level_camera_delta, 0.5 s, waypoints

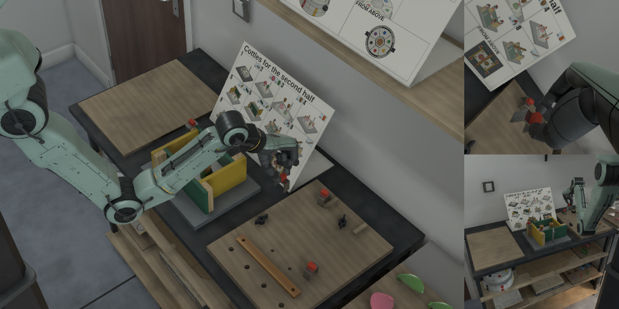R 138 1236 1094, 27 94 -23, 73 -4 69, 8, tips 20 36 148, 21 73 150, 8 54 75, -13 52 67. Camera 1434, 0 73 69, 100 0 0

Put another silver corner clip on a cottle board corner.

R391503624500511501492t501510498i501491497m500500500r500500500
